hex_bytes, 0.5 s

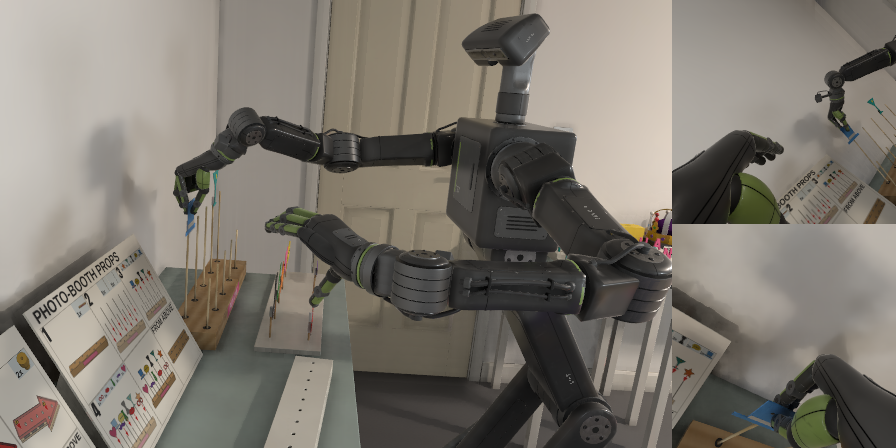R -299 305 1258, -7 100 2, -99 -7 16, 0, tips 14 39 124, 24 49 125, 7 53 126, -10 43 56, -22 42 51. L -31 264 810, -57 62 54, 45 79 -42, 96, tips 15 12 123, 21 -106 124, 4 -106 125, -13 -107 122, -28 -104 102. Base. Camera 1371, 2 24 97, 100 -8 0

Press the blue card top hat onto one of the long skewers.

7F680C85E8017FA81CFEB800800800800800800800800800800800800800800800800800800800800800000800800800800800800800800800800800800800800800800800800
